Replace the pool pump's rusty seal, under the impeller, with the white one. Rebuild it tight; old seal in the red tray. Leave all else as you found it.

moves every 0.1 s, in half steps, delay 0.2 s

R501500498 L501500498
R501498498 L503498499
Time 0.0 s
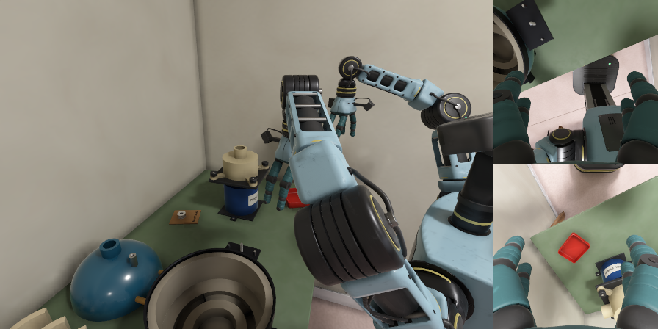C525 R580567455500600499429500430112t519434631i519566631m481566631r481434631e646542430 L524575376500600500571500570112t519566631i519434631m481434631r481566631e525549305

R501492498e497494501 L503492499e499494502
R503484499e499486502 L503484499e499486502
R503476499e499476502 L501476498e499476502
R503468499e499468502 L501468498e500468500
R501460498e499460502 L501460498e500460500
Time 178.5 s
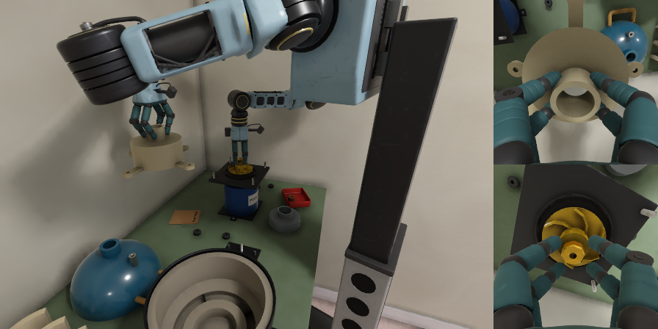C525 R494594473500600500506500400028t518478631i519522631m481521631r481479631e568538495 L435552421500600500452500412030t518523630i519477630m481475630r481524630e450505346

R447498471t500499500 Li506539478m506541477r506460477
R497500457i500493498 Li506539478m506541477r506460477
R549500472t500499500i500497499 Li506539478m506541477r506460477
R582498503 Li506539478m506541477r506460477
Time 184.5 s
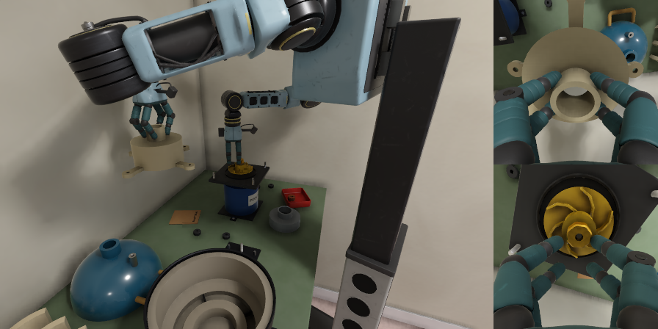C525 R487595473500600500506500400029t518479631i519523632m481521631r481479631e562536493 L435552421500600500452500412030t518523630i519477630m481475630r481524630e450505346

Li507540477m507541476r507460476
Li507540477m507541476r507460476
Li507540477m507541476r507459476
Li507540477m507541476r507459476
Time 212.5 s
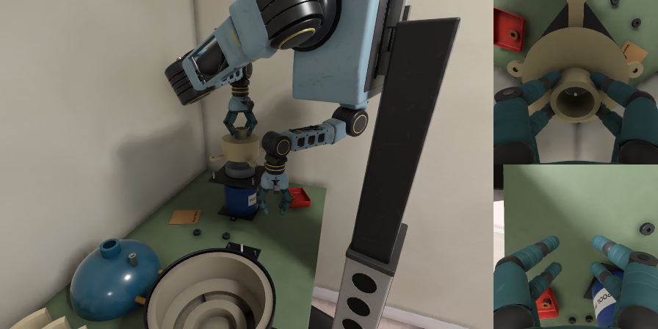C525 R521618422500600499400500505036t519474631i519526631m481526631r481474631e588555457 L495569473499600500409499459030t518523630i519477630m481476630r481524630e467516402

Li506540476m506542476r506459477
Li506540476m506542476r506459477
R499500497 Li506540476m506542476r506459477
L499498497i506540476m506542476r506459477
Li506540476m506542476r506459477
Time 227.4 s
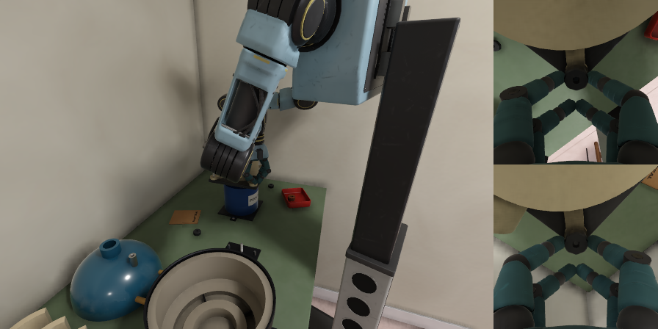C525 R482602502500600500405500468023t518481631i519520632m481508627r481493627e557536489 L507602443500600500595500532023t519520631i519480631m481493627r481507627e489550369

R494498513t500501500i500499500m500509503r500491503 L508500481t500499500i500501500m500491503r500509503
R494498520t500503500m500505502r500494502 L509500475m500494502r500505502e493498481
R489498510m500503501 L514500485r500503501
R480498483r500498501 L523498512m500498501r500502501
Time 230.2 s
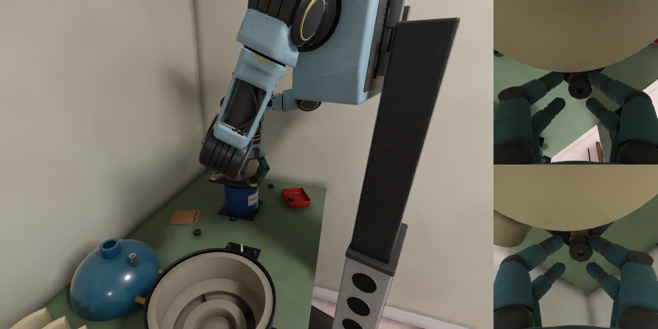C525 R484602501500600500405500468029t519479631i519524632m481521631r481479631e560538490 L504602445500600500595500532028t519523631i519479631m481479631r481521631e488549370

R482498448i500496499 L519498548
R520498429i500499499 L486498570t500499500
R543500449 L462498547i500502500
R543500499t501507498 L461500494i500506499e476492489
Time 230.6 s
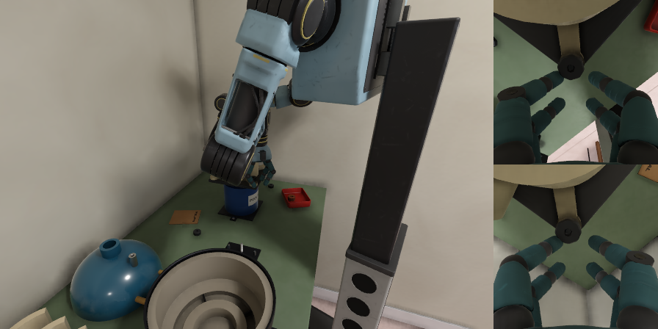C525 R479602504501600500405501469030t518476632i519521631m481521631r481479631e553534489 L509602442500600499595500532029t519521631i519477631m481479631r481521631e490550368

R521500545t500504499 L480500446
R483498567t500501500 L517500425
R462498544i500498500 L540500450
R458498494i500493499 L542500501t499494498
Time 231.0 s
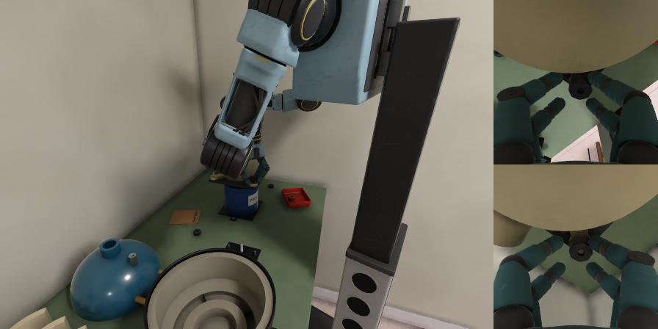C525 R484602501500600500405500468029t519479631i519524631m481521631r481479631e559538489 L504602445500600500595500532029t519523632i519478631m481479631r481521631e488549370

R482498448i500496500 L521500549t500497499
R520498429i500499500 L486500570t500499500
R543500449 L462498547i500502500
R543500499t501507498 L459498493t500501500i500507499e475492491
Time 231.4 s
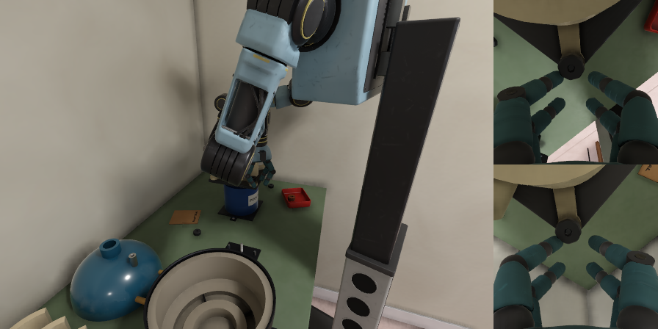C525 R479602504501600500405501469030t518476632i519522631m481521631r481479631e553534489 L509602442500600499595500532028t518521631i519477631m481479631r481521631e490550368

R521500545 L480498446i500503500
R483498567t500501500 L517500425
R462498544 L541500451t500498500
R458498494t500499501i500493499 L542500501t500493499
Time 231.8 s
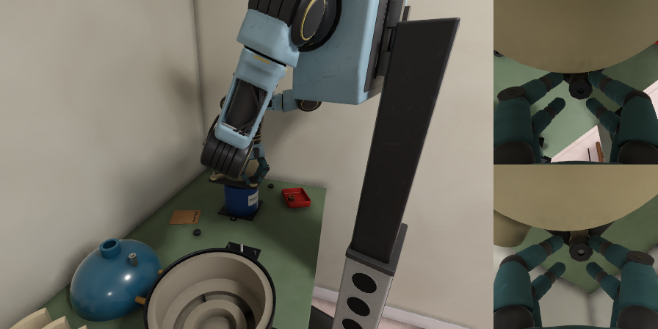C525 R484602501500600500405500468029t519479631i519524631m481521631r481479631e559538489 L504602445500600500595500532029t519523631i519479631m481479631r481521631e488549370

R482498448i500496499 L521500549t500497500
R520498429i500499500e533526493 L486500570
R543500449 L462498547
R545500500t501508498 L459498493i500507498
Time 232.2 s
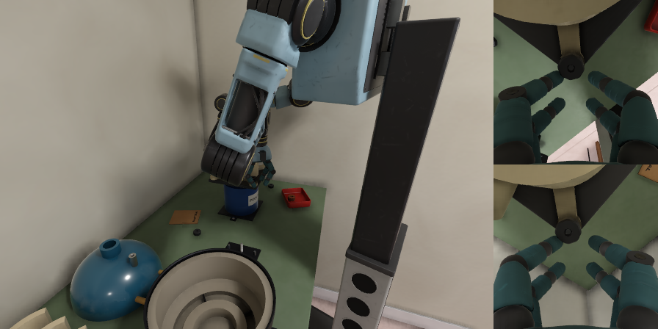C525 R479602504501600500405501469030t518475632i519522631m481521631r481479631e553534488 L509602442500600499595500532028t519521631i519476632m481479631r481521631e490550368

R521500545t500504499 L480498446i500503499
R483498567t500501499 L517500425e489502436
R462498544 L540500450
R458498494t500499500i500493499 L542500501
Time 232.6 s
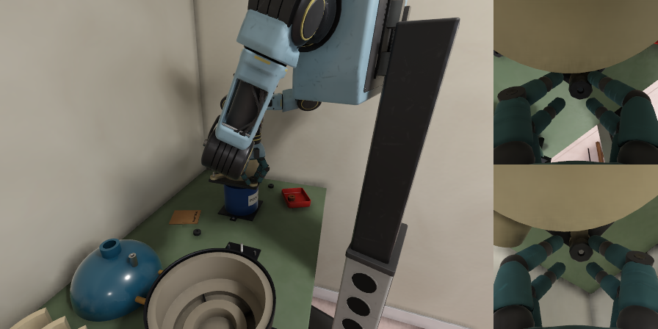C525 R484602501500600500405500468029t519479631i519524632m481521631r481479631e560537490 L504602445500600500595500532028t519523632i519479631m481479631r481521631e489550370

R482498448i500496499 L521500549
R518498428i500498500 L486500570
R543500449 L462498547
R545500500t501508499 L461498494i500507499
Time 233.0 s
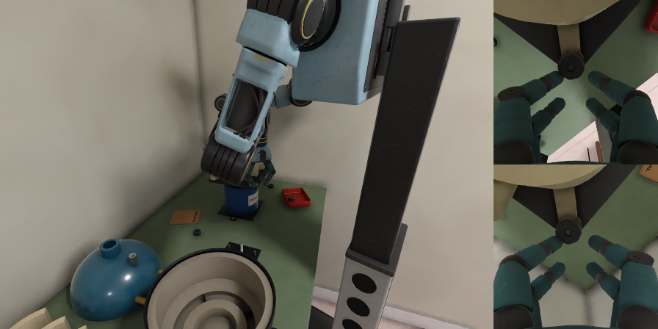C525 R479602504501600500405501469030t518475631i519522631m481521631r481479631e553534489 L509602442500600499595500532029t519521631i519477631m481479631r481521631e490550368

R520500546 L480498446i500503499
R483498567t500501500 L517500425i500501500
R461498546i500498499 L540500450
R458498494i500493498 L542502501e515504514
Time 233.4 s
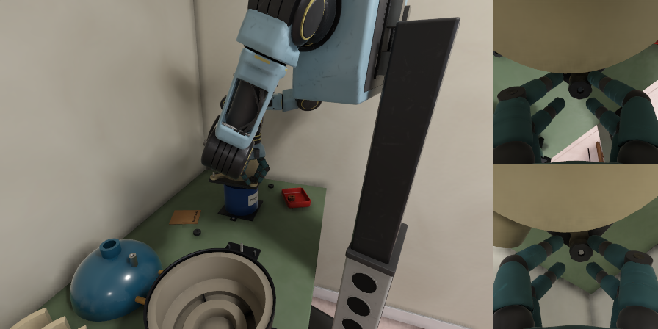C525 R484602501500600500405500468028t519479631i519524632m481521631r481479631e559537490 L504602445500600500595500532028t519523632i519479631m481479631r481521631e489550370

R482498448i500497499 L521500549
R521498428 L483500570
R543500449 L462498547
R543500499t501507498 L461498494i500507499
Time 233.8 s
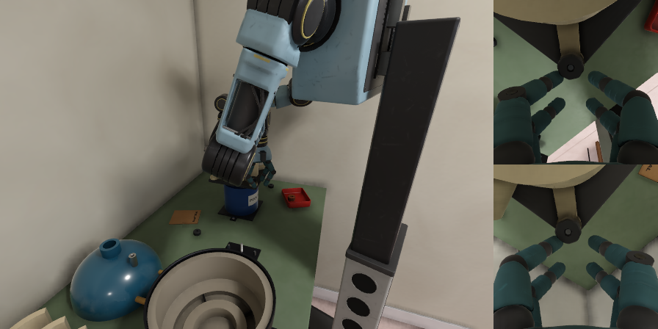C525 R479602504501600500405501469029t518476632i519521631m481521631r481479631e553534489 L509603442500600499595500532029t519521631i519476632m481479631r481521631e490550368

R523500539t500503499 L480498454i500503499
R488498547t500501500 L513500444
R473498538 L527500458
R476498523i500494499 L524502475
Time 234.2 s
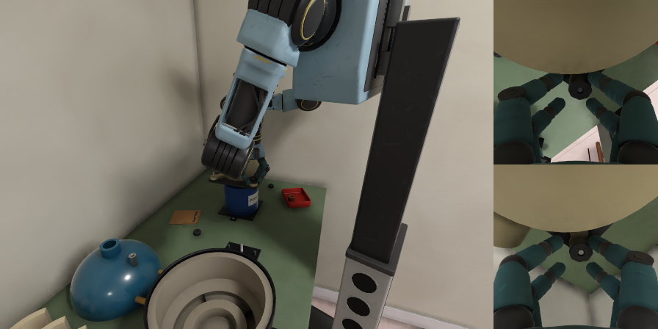C525 R484602500500600500405500468028t519479631i519523631m481521631r481479631e559538490 L504602445500600500595500532028t519522632i519479631m481479631r481521631e489549370

Ri500495499 Lt499496498
Ri500498500 Lt500499499
L504498498
Ri500501500
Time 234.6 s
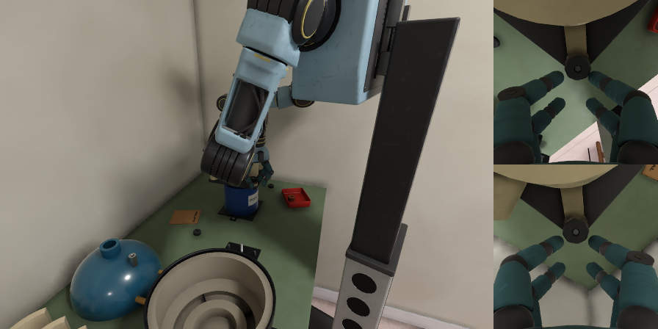C525 R481602505501600500405500469027t519479631i519522631m481521631r481479631e554534490 L508603440500600500595500532026t519521631i519479631m481479631r481521631e490550366

Ri500501500
hold
hold
R500498496
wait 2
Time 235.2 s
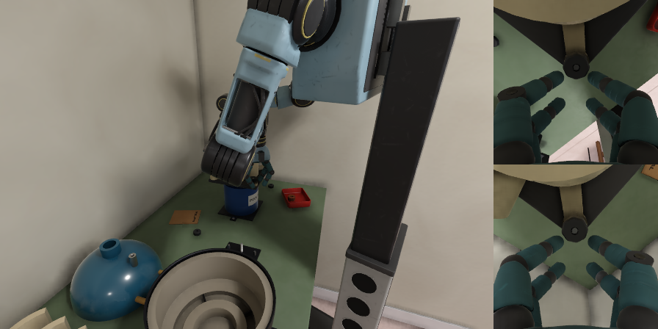C525 R480602505500600500405500469027t519479631i519522631m481521631r481479631e554534490 L508602440500600500595500532026t519521630i519479631m481479631r481521631e490550366

hold
hold
R490498482 L514500516
R483498463 L519500534
R503498444 L500500552
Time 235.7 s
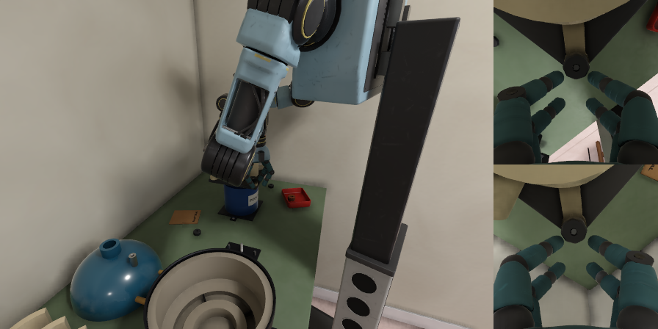C525 R480602505500600500405500469027t519479631i519522631m481521631r481479631e554534490 L508602440500600500595500532026t519521630i519479631m481479631r481521631e490550366

R529500440 L472498554e490488548
R543500478 L459500516i500508499
R536500528t500507498 L467498467i500507499
R503500562t500502500 L499500432i500502500
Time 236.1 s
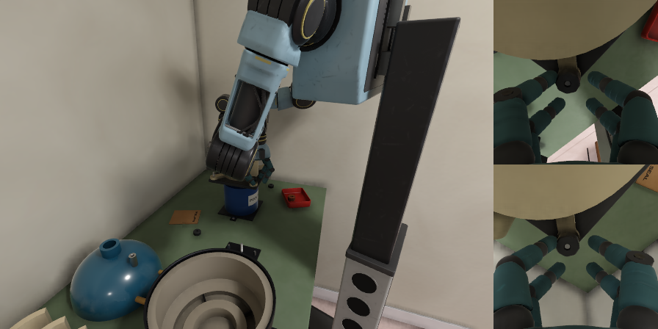C525 R481602499500600500405500468032t518474632i519522631m481521631r481479631e555536488 L508603446500600499595500532031t519521630i519474632m481479631r481521631e491550372

R470498561t500499500 L533500431
R458498521t500499500i500495499 L543502473
R466498468t500499500i500494499 L534500524t499495499
R500498433i500498499 L502498563t500499500
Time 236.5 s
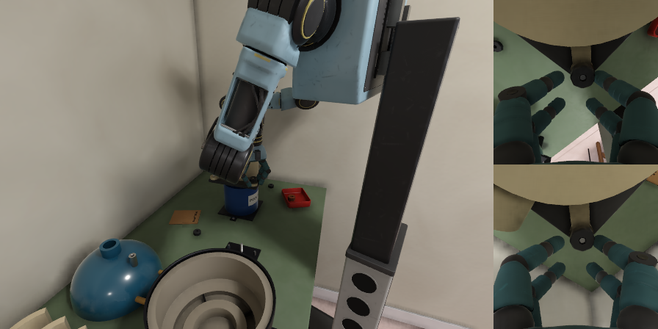C525 R482602505500600500405500469030t518480631i519526632m481521631r481479631e557535490 L506602441500600500595500532030t519525631i519479631m481479631r481521631e489550366

R533498434i500499500 L470498564
R545500472t501507499 L460498524e480490516
R536500526t501507499 L467498469i500506499e473496468
R501500560t500502500 L499498432i500502499e481502440
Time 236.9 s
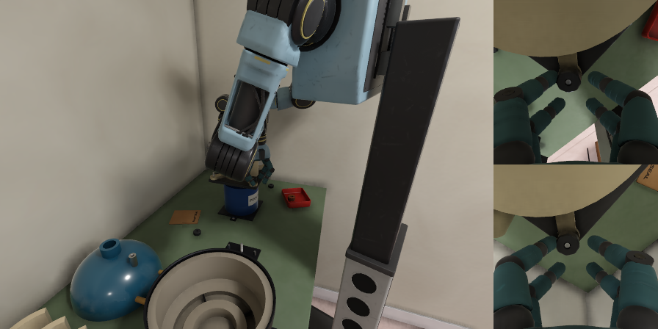C525 R481602499500600500405500468032t518474632i519521631m481521631r481479631e555536488 L508603446500600499595500532031t519521631i519474632m481479631r481521631e491550372

R468498560 L530500431
R460498522t500499500 L542502472
R466498468i500495499 L535502527t499495499
R501498436i500498500 L505500563
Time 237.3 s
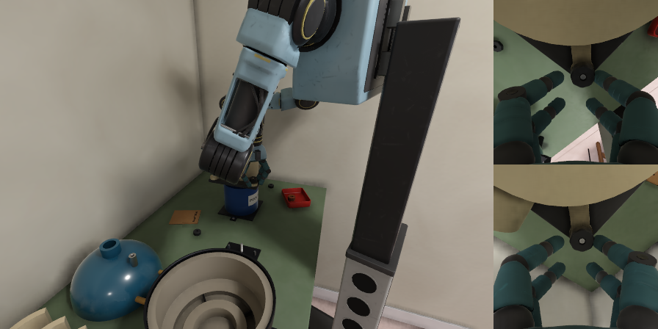C525 R482603505500600500405500469030t519479631i519525632m481521631r481479631e556536490 L506602441500600500595500532030t519526632i519479631m481479631r481521631e489550366

R533498434 L472498565t500499500
R545500472t501507499 L460498522
R536500526t500507499 L466498468t500501500i500506499
R501500560t500502500 L499498432i500502500e483502439
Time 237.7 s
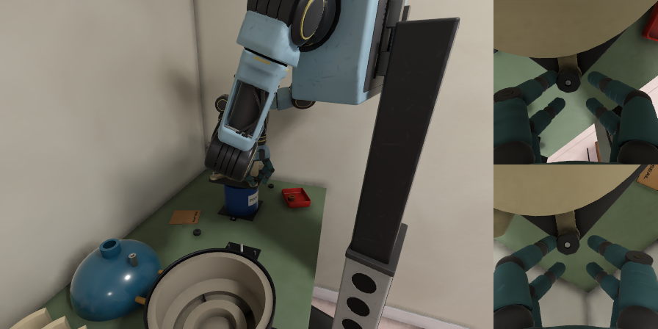C525 R481602499500600500405500468031t518474632i519521631m481521631r481479631e555536488 L508603446500600499595500532031t518521631i519474631m481479631r481521631e491550372

R468498560 L532500432
R458498521t500499500 L543502473t499495499
R466498468i500495498 L535500527t500494499
R502498435i500498499e512516489 L503498562t500498500
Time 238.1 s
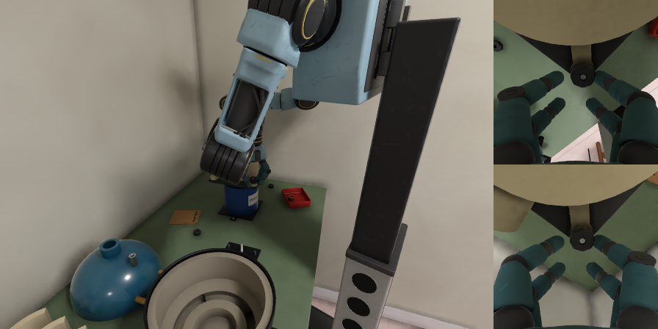C525 R482603505500600500405500469030t519479631i519526632m481521631r481479631e556536490 L506602441500600500595500532031t519526632i519479631m481479631r481521631e489550366

R535498432 L472498565
R545500472t501507499i500501500 L460498522
R536500526t501507498 L466498468i500506499
R501500560t500502499 L499498432i500502500
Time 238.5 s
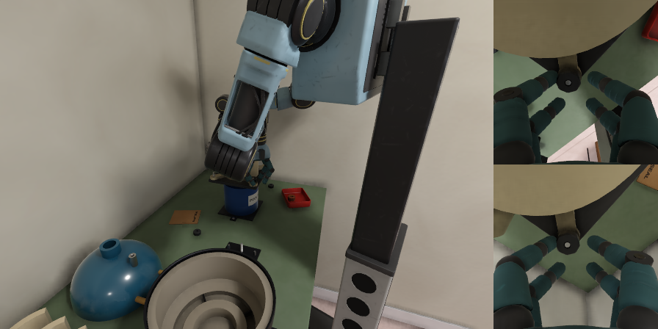C525 R481602499500600500405500468031t518474632i519521631m481521631r481479631e555536488 L508603446500600499595500532031t519521631i519474632m481479631r481521631e491550372

R468498560 L530500431
R458498521i500495499 L543502473e510506488
R466498468t500499501i500495499 L536502526t499495499
R500498433i500498500 L503500562t500499500
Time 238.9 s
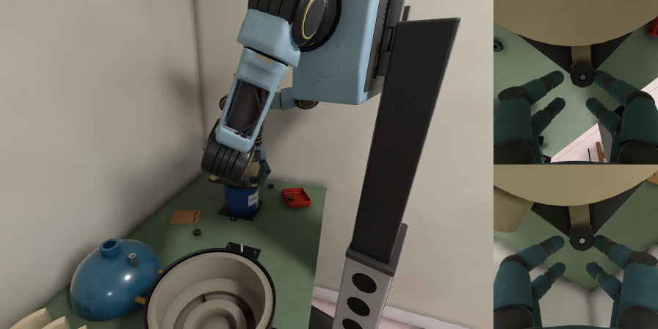C525 R482603505500600500405500469030t519480630i519526632m481521631r481479631e556535490 L506602441500600500595500532031t519526632i519479631m481479631r481521631e490550366

R533498434 L470498564
R545500472t501507499 L460498522
R536500526t501507498 L466498468i500506498
R502500559t500502499 L499498432i500502499
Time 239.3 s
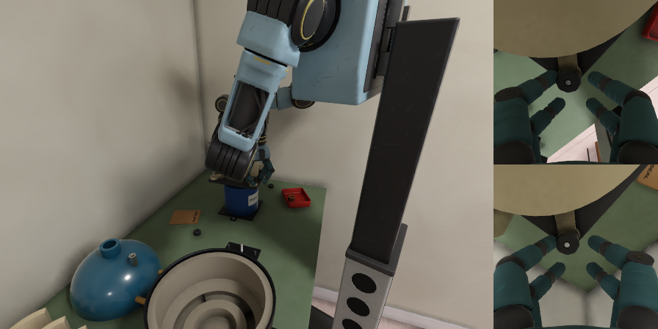C525 R480602499500600500405500468032t518473632i519521631m481521631r481479631e555536488 L508603446500600499595500532031t518521631i519474632m481479631r481521631e491550372

R468498560 L532500432
R458498521 L543502473e510504488
R466498468i500495499 L536500526t499494498
R502498435t500499500 L502500563t500498499
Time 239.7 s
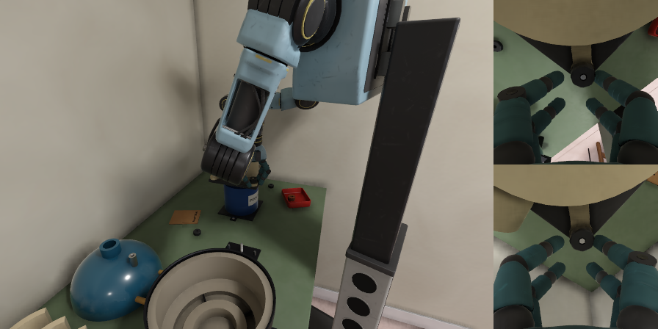C525 R482603505500600500405500469030t519479631i519526632m481521631r481479631e556536490 L506603441500600500595500532031t519526632i519479631m481479631r481521631e490551366

R533498434i500499500 L472498565
R545500472t501507499 L460498522t500501500
R536500526t501507499 L466498468i500506499
R502500559t500502500 L499498432i500502500
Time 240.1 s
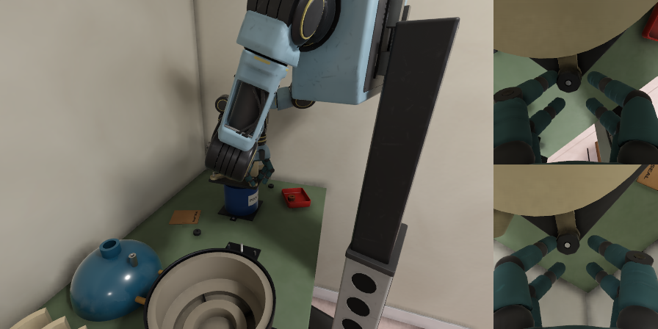C525 R481602499500600500405500468032t518474632i519521631m481521631r481479631e555536488 L508603446500600499595500532030t519520630i519474632m481479631r481521631e491550372

R468498560 L532500432
R458498521i500495499 L543502473
R466498468t500499500i500495498 L536502526t500494499
R500498433i500498499 L503500562t500498500e505494563
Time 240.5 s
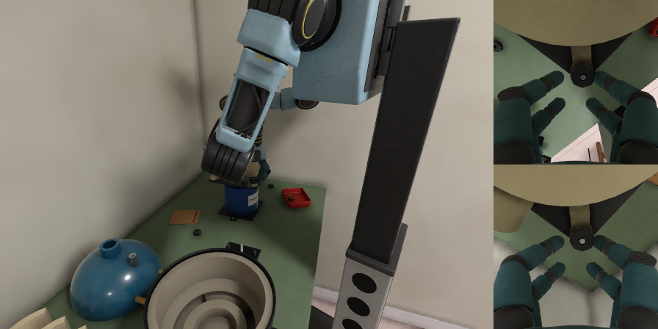C525 R482603505500600500405500469030t519479631i519526632m481521631r481479631e556535490 L506603441500600500595500532031t519526631i519479631m481479631r481521631e490550366

R533498434 L472498565
R545500472t501507499 L460498522
R536500526t500507499 L466498468t500501500i500506499
R502500559t500502500 L499498432i500502499
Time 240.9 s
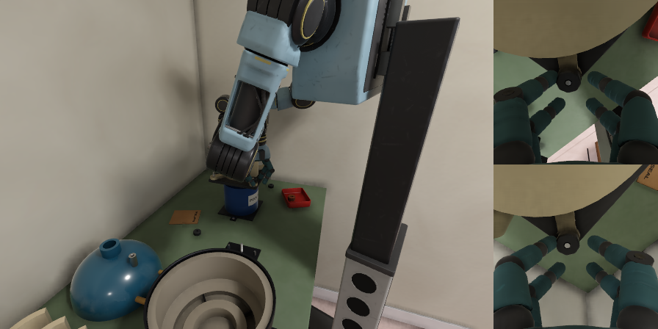C525 R481603499500600500405500468031t518474632i519521631m481521631r481479631e555536488 L508603446500600499595500532031t519521631i519474632m481479631r481521631e491550372

R468498560 L532498432i500501500
R458498521t500499500 L543502473t499495499
R466498468i500495499 L535500527t499494499
R500498433i500498500 L502500563t500498500
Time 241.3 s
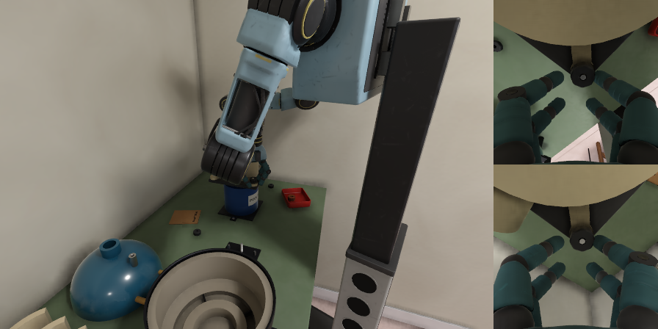C525 R482603505500600500405500469030t519479631i519526632m481521631r481479631e556536490 L506603441500600500595500532031t519526631i519479631m481479631r481521631e490550366

R533500434 L472498565
R545500472t501507499 L460498522e479490515
R536500526t501507499 L466498468t500501500
R501498560t500502500 L499500432
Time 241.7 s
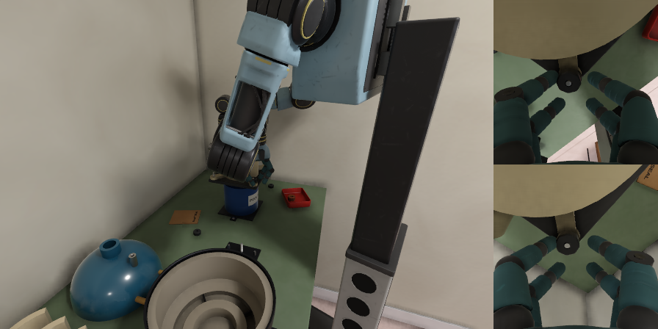C525 R481603499500600500405500468032t518473632i519521631m481521631r481479631e555536488 L508603446500600499595500532031t518521631i519474632m481479631r481521631e492551372

R468498560 L533500431
R460498522t500499500 L545502472t499495499
R466498468 L536500526
R500498433 L502500563t500498500
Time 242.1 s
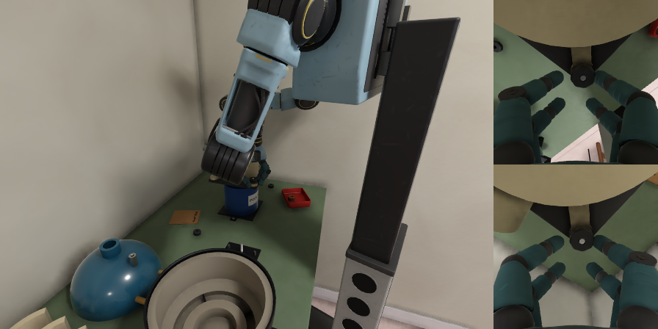C525 R482603505500600500405500469030t519479631i519525632m481521631r481479631e556536490 L506603441500600500595500532031t519526632i519479631m481479631r481521631e490550366

R533498434e546532499 L470498564
R545500472t501507499e553524513 L459498523e479490517
R538500522t500507499 L465498470i500505499e472494470
R507500545t500502500 L494498446i500502499
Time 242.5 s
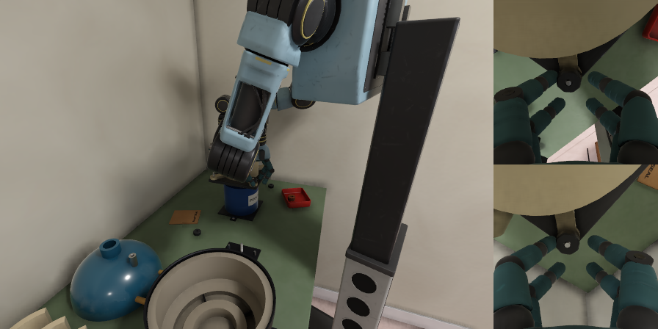C525 R480603499500600500405500468032t518473632i519521631m481521631r481479631e555536488 L508603446500600499595500532030t518521631i519474632m481479631r481521631e492551372

R477498542 L524500449
R472498529t500499500 L530502465
Ri500494499 Lt499494499i500499500
Ri500497499
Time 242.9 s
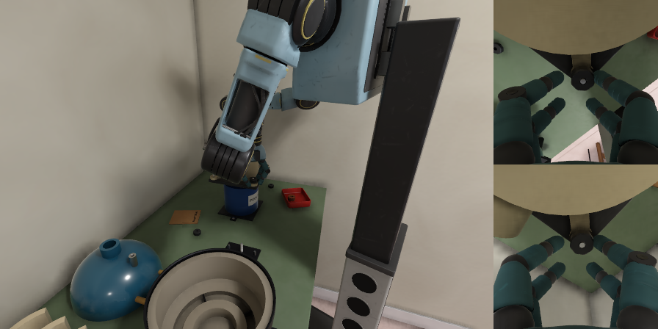C525 R483603503500600500405500468031t519479631i519526632m481521631r481479631e557536490 L505603442500600500595500532031t519526632i519479631m481479631r481521631e490550367

Ri500499500 Lt500499500
Lt500501500
Ri500501500 Lt500501500
hold
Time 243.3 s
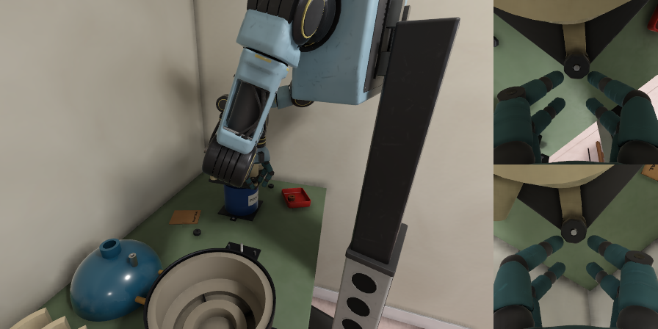C525 R480603505500600500405500469026t519479631i519521631m481521631r481479631e554534490 L508603440500600500595500532026t518521631i519479631m481479631r481521631e490551366

R502498497500498500500t500497500i500503500m500503500r500497500 L500498500500498500500t500503500i500497500m500497500r500503500
R502498489500488500500 L502498508502482501500
R503498481500478500500 L502500518502464501500
R504498476500470500500 L504500524500448500500
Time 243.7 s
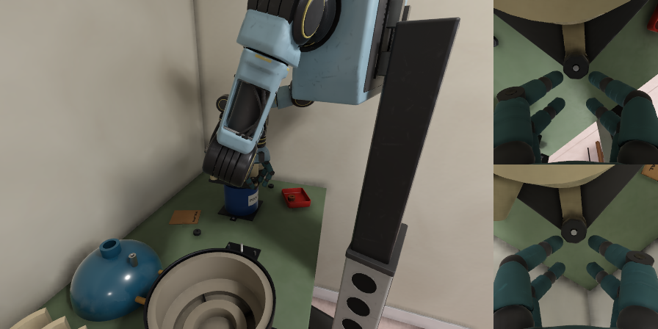C525 R480603505500600500405500468029t519477631i519522631m481522631r481478631e554534490 L508603440500600500595500532029t518523631i519478631m481478631r481522631e491551366

R504498476500468500500 L503500521500444500500
R503498485500476500500 L504498512500458500500
Rt500505500i500495500m500496500r500505500 Lt500495500i500504500m500505500r500495500
R499500497500494500500
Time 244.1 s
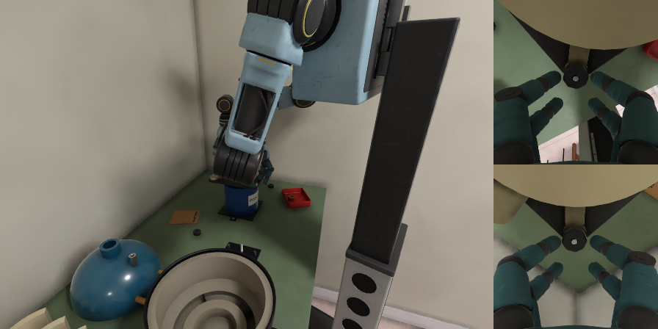C525 R481603502500600500411500454032t519476631i519524631m481524631r481476631e555535490 L508603444500600500583500556032t518524631i519476631m481476631r481524631e495552368

Rt500505500i500495500m500496500r500505500 Lt500495500i500504500
Rt500500499i500495500m500496500r500505500 Lt500495500i500504500m500505500r500495500
R501498498t500499500m500496501 L501500498i500504500
Rt500507498i500491497m500493498r500508497 Lt500494498i500509498m500508498r500492498
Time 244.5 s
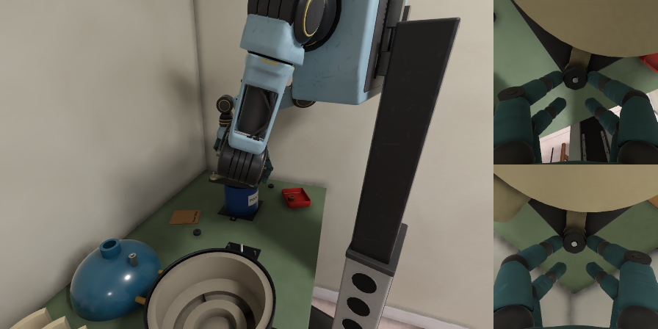C525 R481603502500600500413500450024t519479631i519519631m481520631r481481631e555535490 L508603444500600500579500561025t518520631i519479631m481481631r481519631e496552369

Rt500520492i500474487m500475488r500526487 Lt500482492i500527488m500525488r500475488
Rt500531484i500460473m500462474r500538473 Lt500474486i500538477m500535477r500465477
Rt500530484i500459472m500466476r500534476 Lt500478489i500533482m500525485r500475485
R501498498500504500500t500528486i500461474m500475483r500524483 L499498497500504500500t500483492i500528486m500514492r500487492
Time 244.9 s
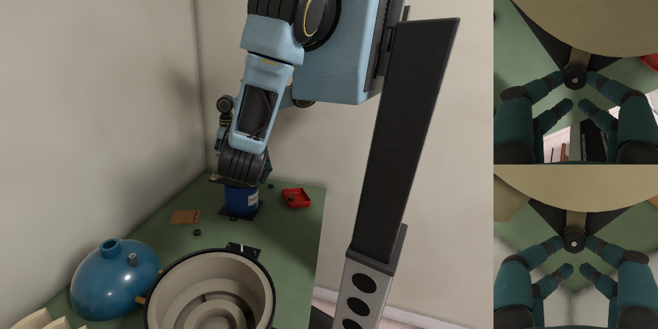C525 R481603502500600500413500450020t519481630i519517631m481507627r481494626e555535490 L508603444500600500579500561020t518517631i519481631m481494627r481506627e496552369

R501498498500512500500t500526487i500462476m500477485r500522485 L498498496500512500500t500485493i500525488m500511494r500489494
R506498499500536500500t500525488i500464477m500478486r500521486 L496498495500536500500t500486494i500523489m500509495r500491495
R512498500500562500500t500525489i500464478m500479487r500520487 L493498493500562500500i500523490e458486502
R514498500500586500500i500465479r500520488 L488498492500586500500t500485494i500524489m500510495r500490495
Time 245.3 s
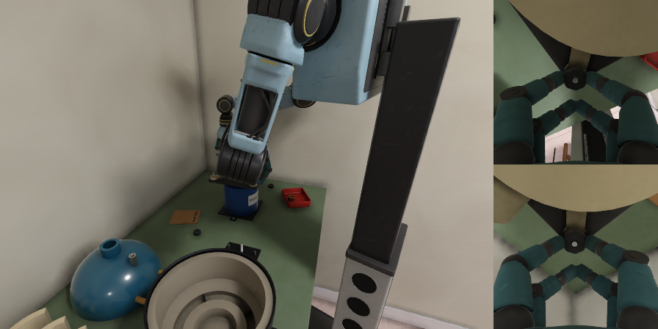C525 R481603502500600500412500453019t519481630i519517631m481506626r481496625e555535490 L508603444500600500581500558020t518517630i519481631m481495626r481506626e496552369

R516498501500594500500t500524490m500480488 L485498493500594500500t500484494i500525488m500511494r500489494
R513498499500572500500 L489498495501572498500
R508498498500544500500t501518493i500473487m500485492r500515492 L492498497501542498500t499488496i500520492m500509496r500491496
Rt501506498i500490496m500494497r500505497 L497498498t499496499i500507498m500503499r500497499
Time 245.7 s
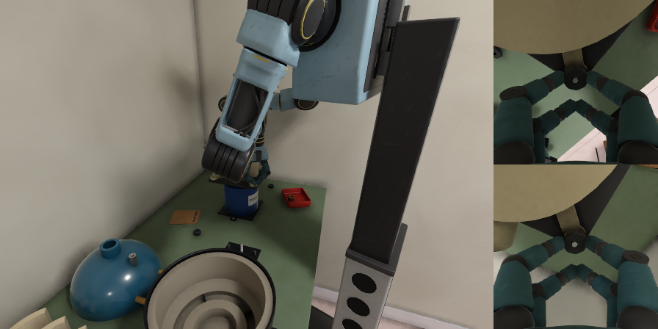C525 R483603502500600500400500495019t518481630i519517631m481506626r481496626e557537489 L506603443500600500598500519020t519517630i519481631m481494626r481506626e490550369

Rt501499500i500501500m500501500r500499500 Lt499501500i500499500m500499500r500501500
Rt500497500i500503500m500503500r500497500 Lt499503499i500496500m500497500r500503500
Rt500495500i500504500m500504500r500495500 Lt500504499i500495500m500495500r500505500
R502498497t500494500i500507500m500511502r500487503 Lt500506500i500493500m500488502r500512502
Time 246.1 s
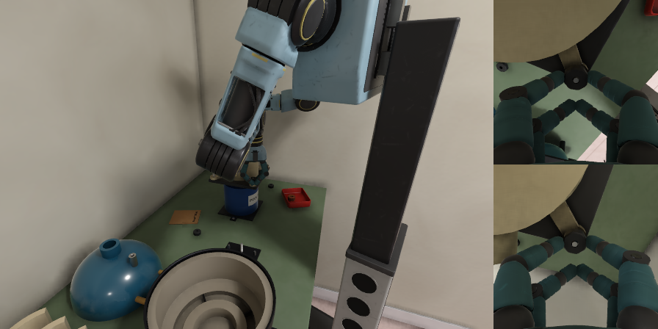C525 R483603502500600500400500507023t518480630i519519631m481508627r481494627e558538488 L506603443500600500600500507024t519520631i519480631m481493627r481507627e487549369

Rt501494501m500513504r500485504 Lt500506500i500496500m500486503r500514503
Rt501499501i500504500m500512504r500486504 Lt500502500i500499500m500487503r500512503
Ri500501500m500508502r500491502 Lt500500501r500509502
R501498498t500502500m500505501r500494501 Lm500495502r500505502
